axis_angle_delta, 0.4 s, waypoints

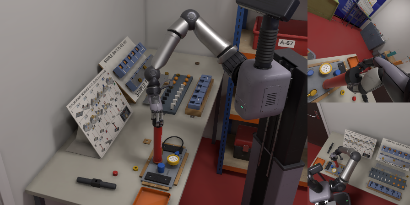R 429 -131 241, 0 -1 -100, 15 99 -1, 40, tips 12 13 104, 20 66 105, 5 66 105, -8 34 52. Base. Camera 814 1074 1126, -25 -81 -53, -96 29 0

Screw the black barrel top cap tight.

position: 0.0 0.0 0.1; rotation: 0.01 0.00 -1.00 58.6; gripper: 2.5; thumb: 0.3 1.9 -0.4; index: -0.1 -0.9 -0.2; middle: 0.0 -0.9 -0.2; ring: 0.0 0.0 -0.3
base: 0.0 0.0 0.0
